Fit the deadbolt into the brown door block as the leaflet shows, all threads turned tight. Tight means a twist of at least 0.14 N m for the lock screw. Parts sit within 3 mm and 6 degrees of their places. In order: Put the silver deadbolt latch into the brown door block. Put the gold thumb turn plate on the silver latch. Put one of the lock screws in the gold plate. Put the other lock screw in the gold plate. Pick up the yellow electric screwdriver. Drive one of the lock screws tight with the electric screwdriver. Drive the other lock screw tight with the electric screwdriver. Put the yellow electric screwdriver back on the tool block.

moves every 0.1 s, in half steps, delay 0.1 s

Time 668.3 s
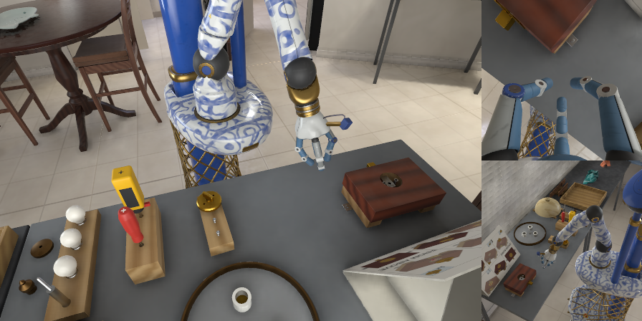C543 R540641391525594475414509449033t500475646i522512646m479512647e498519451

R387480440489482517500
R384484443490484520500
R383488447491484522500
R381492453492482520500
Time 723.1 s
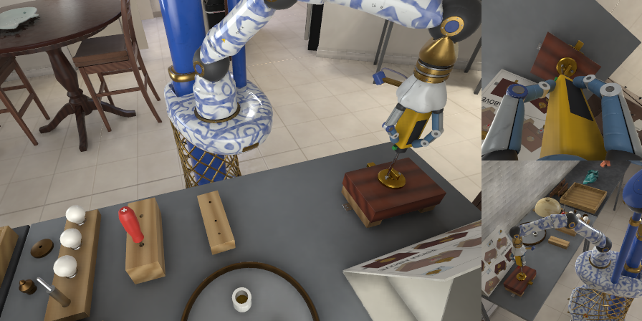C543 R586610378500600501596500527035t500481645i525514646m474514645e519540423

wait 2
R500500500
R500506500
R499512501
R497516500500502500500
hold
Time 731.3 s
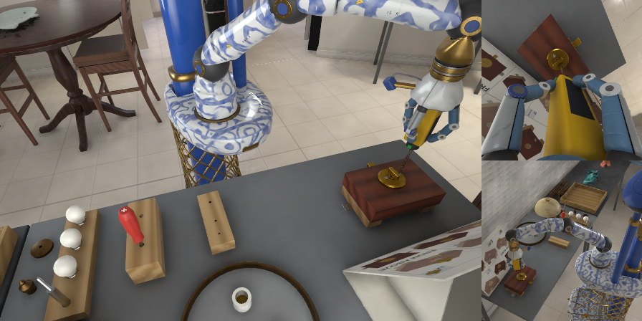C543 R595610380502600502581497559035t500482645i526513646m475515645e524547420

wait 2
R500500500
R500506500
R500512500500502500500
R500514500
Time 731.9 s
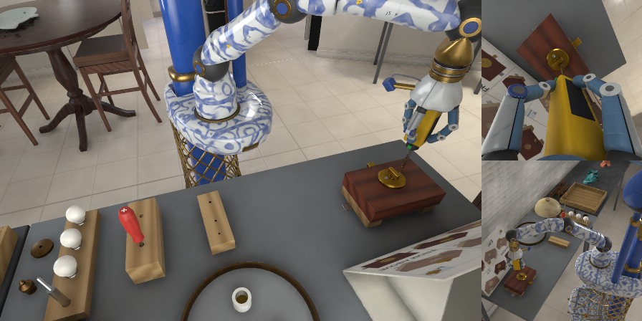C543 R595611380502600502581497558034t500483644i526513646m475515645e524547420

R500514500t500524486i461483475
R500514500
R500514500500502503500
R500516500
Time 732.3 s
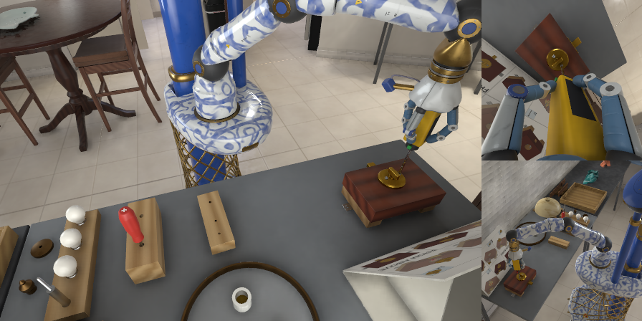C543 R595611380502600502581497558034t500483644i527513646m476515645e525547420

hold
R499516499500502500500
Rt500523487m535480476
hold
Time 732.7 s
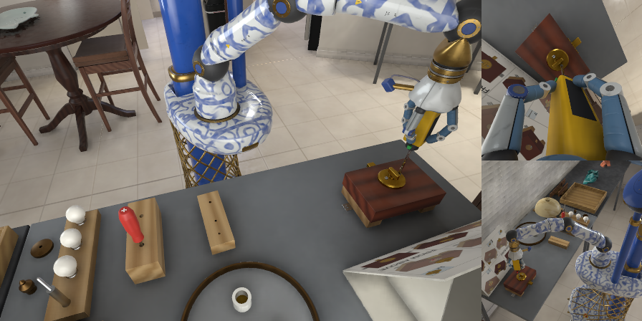C543 R594611380502600502582497557034t500483644i527513646m476516645e524546420

R501516499500502503500
Ri460484475
hold
R500516500501502501500
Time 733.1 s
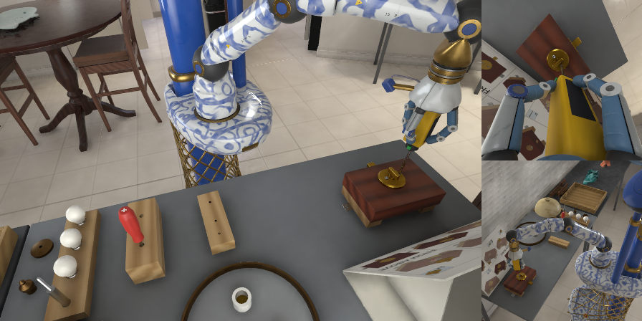C543 R595611380502600502582497557034t500483644i527513646m476515645e524547420

hold
R500516500499502501500
R501516501499502501500
hold
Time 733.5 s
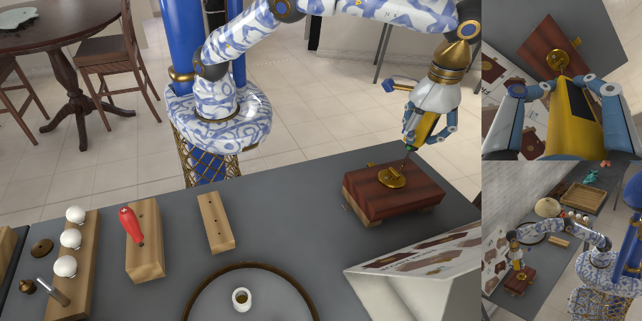C543 R595611380502600502583497556034t500483644i526513645m475515645e524547420

R501516499501502501500
hold
Rt501523488i460485475m535480476
R500516500499502501500
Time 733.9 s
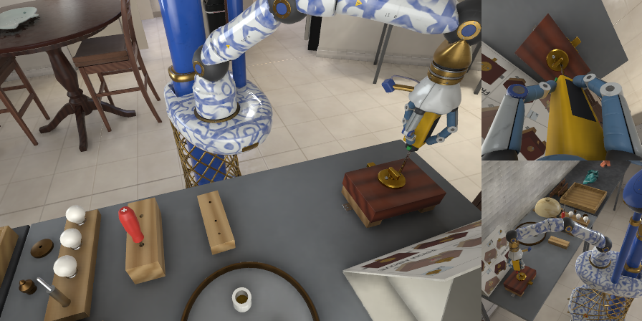C543 R595612380502600502583497555034t500483644i526514645m475515645e524547420

hold
R500516500501502501500
R500516500501502501500
hold
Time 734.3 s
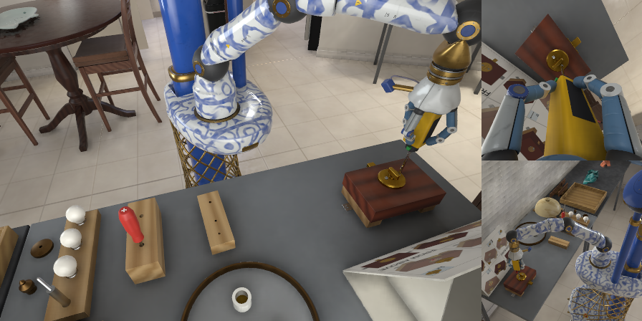C543 R594612380502600502584497555034t500483644i525515645m474514645e524547420

R501516501499502501500
Rt501522487i461483475m537481475
R503514500501502501500
R501516501501504501500
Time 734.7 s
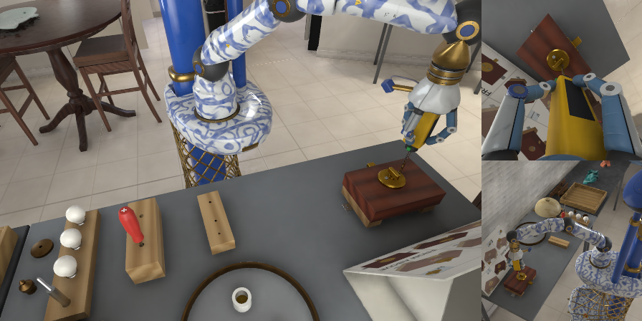C543 R595612379502600502584497555035t500483644i529510645m479519644e524547420

Rt501522488i457490475m531475477
R501498501501500501500t501521488i456492475m530473477
hold
Rt501522488i455493474m530472476
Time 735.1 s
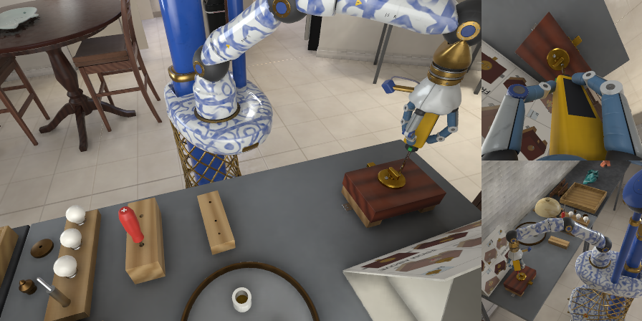C543 R595612379503600502583497556035t500483644i529510645m479519644e524547420

Rt501522488i454493474m529472476
Rt501522488i454494474m529471476
R500498500500500500500t501522488
R500494500500486500500t501522488i454495474m529471476
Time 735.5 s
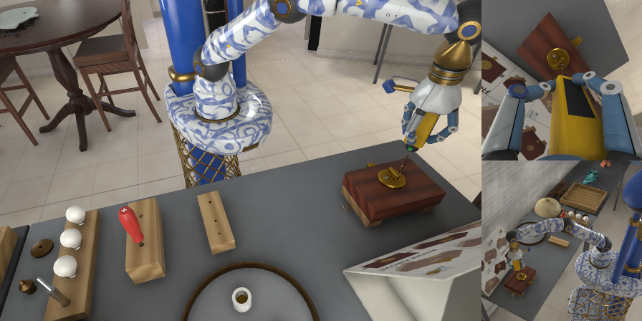C543 R595612379502600501582497557035t500483644i529510645m478518645e524547420

R499490501501476499500t502522488m529471476
R499492499500478497500t502522488i454494474
R499492499500482497500t502522487i455492473
R499492499500484497500t502522488i456490473m533475475
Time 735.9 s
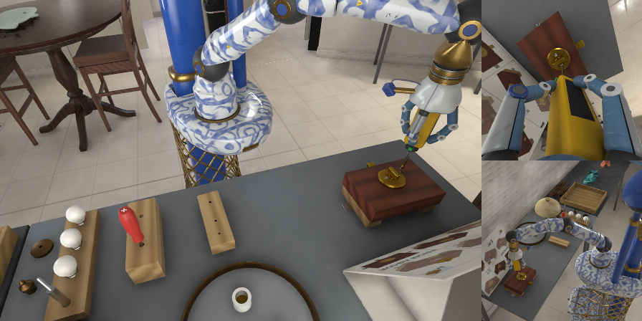C543 R595612380502600502569497572034t500483644i525515645m474514645e524547420

R499492499499484499500t502522487
R500492500499484499500t502522488i458488474
R500492500501486499500t502522488i460486474m537479474
R499492499501494499500t502522487
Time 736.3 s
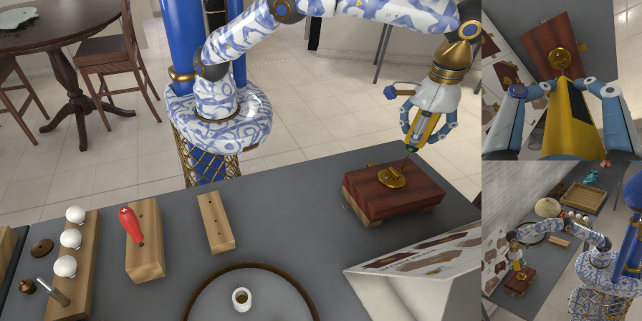C543 R595612379502600502559497581035t500483645i522518645m471510646e524547419

Rt501522488i462484475m539482474
Rt501522488i462483475
Rt501522488m540483474
R500492500499500499500t501521488i463482475
R500490500499494499500
R499486501500490497500
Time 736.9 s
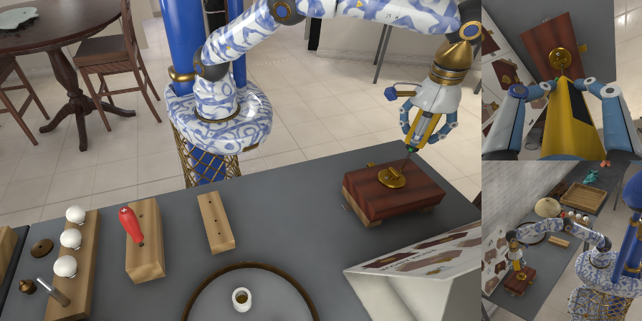C543 R595611379502600502557498582034t500483645i522518645m472511646e524547419

R499480501t501521488i464480474m541485474
R500472500500498500500
R500466500
R492464500t501521488i464479474m542486474
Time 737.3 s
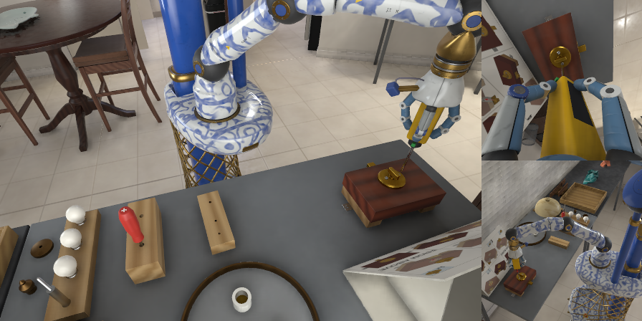C543 R595606379502600502554497584034t500483645i522518645m471510645e524547419

R470466497499502499500
R443468494497506494500i464478474m542487474
R410470491491510489500
R386474491485512484500
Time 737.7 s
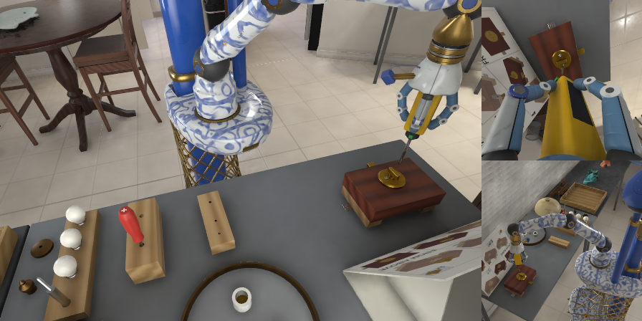C543 R586600378505600499556497583034t500483645i523516645m472512646e511534423

R375480491482514481500
R372488491482516484500i464478474m542487473
R372496491484518491500
R374502490490518496500
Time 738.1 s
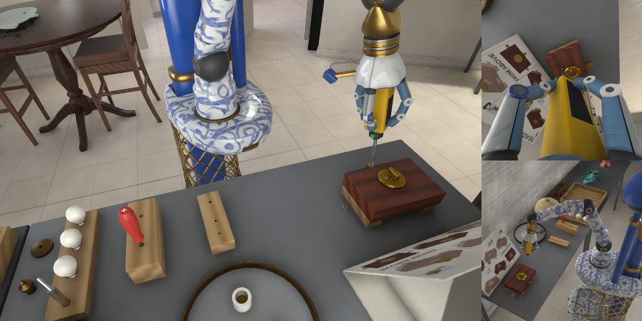C543 R559597375518597484565500576034t500483645i525514645m474514645e487518440

R376506490497516500500
R376508490502518504500i460484474m537483475
R378512488500518506500
R379514489500518506500
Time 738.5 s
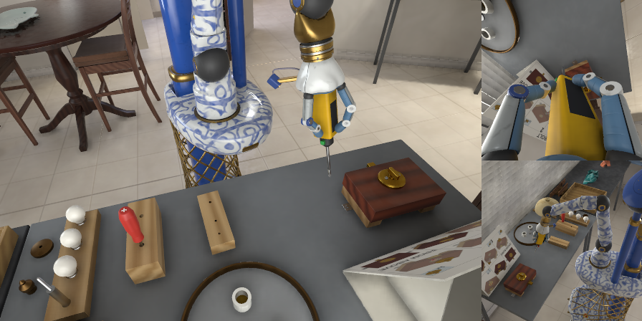C543 R532599373516596479575502566034t500483645i528512646m477516645e478514452

R379516489502518507500
R378518488502520507500i458485473m536481475
R378520488500520506500
R378520488500518506500
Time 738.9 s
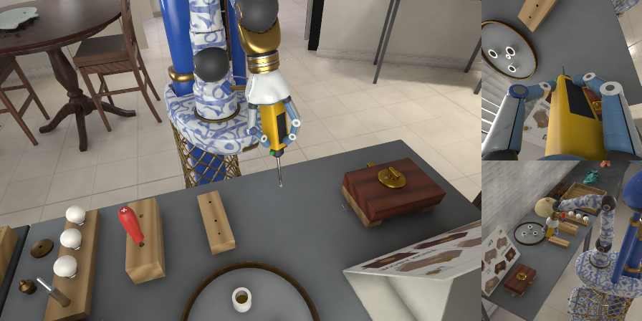C543 R504603370510597477583505555034t500483645i527512646m476516645e474514457

R379518487500518506500
R379518487502518507500
R379518484503518506500
R378516482506518505500t501521488i458486473
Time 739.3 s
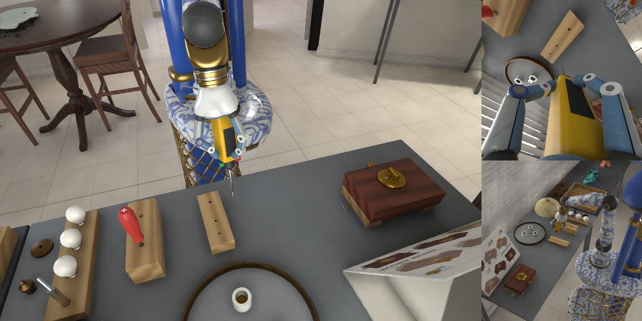C543 R477608368503597477590507543034t500483645i527512646m476516645e472514455

R376512481513518504500
R377510480521516501500
R377506477525514496500
R379502475525512493500t501520489i459485474m537482475
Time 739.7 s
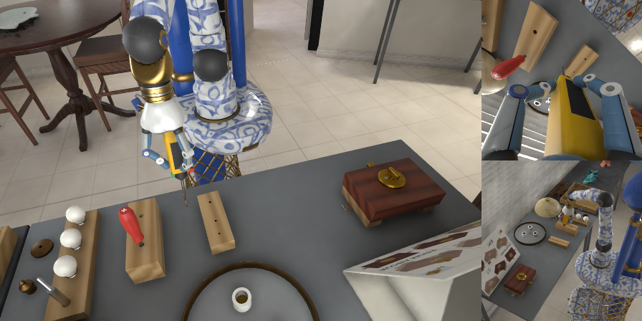C543 R450611364501599488595503532034t500483645i526514646m475515645e468517440

R390498478520510494500
R410498483511508497500t501520489i458484473
R447510489506504500500
R479518497501502501500
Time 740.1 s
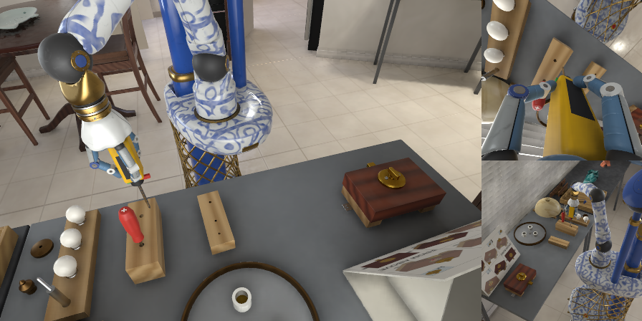C543 R428611360505600501597495525034t500483645i526514646m475514645e461523426

R496510499
R500500500t501520489i458484472
hold
hold
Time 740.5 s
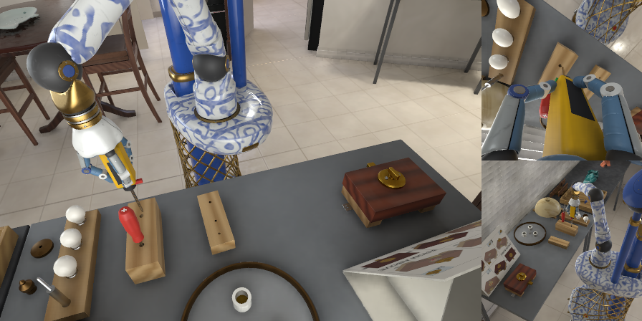C543 R426613360504600502597495525034t500483645i526514646m475514645e461523425

hold
hold
R501500499
R498504496
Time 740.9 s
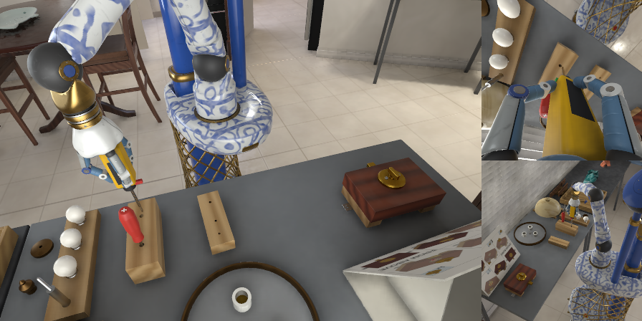C543 R427614360504600501597496525034t500483645i525515646m474514645e461523425

R498506493500500503500t501520489i459482471m539484475
R498506493500498503500
R500506497
R500508500
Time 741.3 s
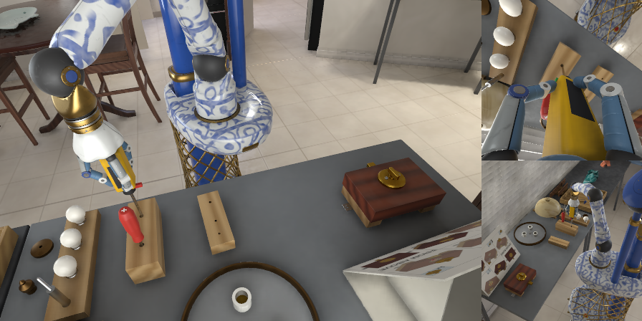C543 R426615358503600502597497526034t500483645i525514645m474514645e461524424

R500508500
R500508500
R500508500
R501508501
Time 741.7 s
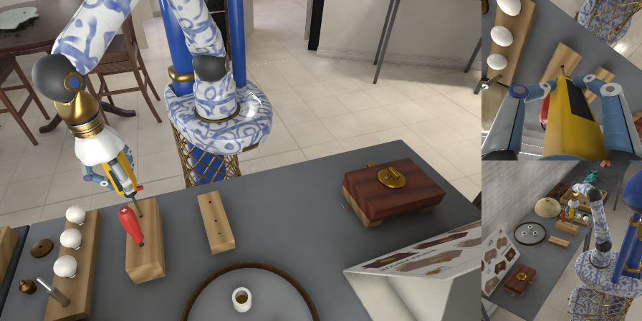C543 R426618358503600502597497526034t500483645i525514645m474514645e461524423

R501508501
R500508500t501520489i460483472m539485475
R500512500
R500498500t501519489i461484475m539485476
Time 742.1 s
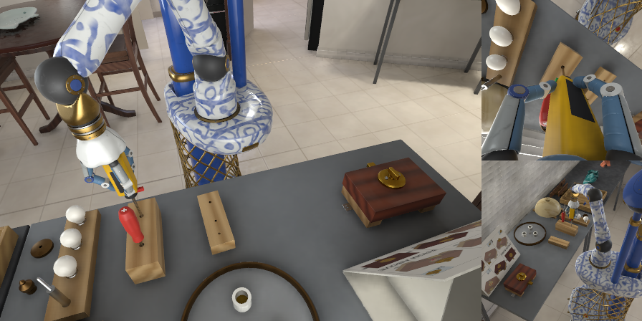C543 R426619358503600501597497526034t500483645i526514645m475514645e461524422

hold
hold
Rt501519489i460483473
hold
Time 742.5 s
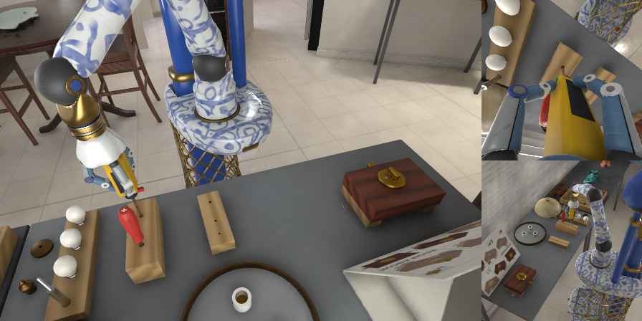C543 R426619358503600502597497526034t500483645i526514645m475514645e461524423

hold
R501498501
R500504500
R500508500
R499508501
R499508501
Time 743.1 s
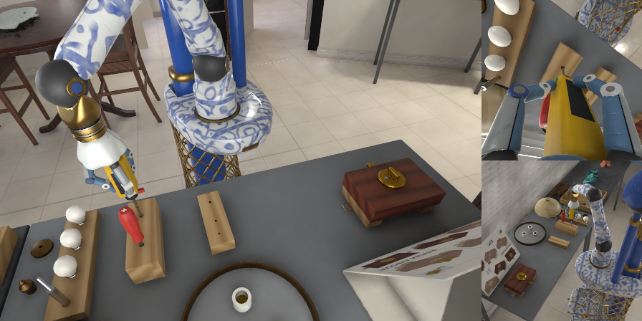C543 R426620358503600502597497526034t500483645i526514645m475514645e461525422

R500510500
R501510501499500501500
R501508501
R500504500
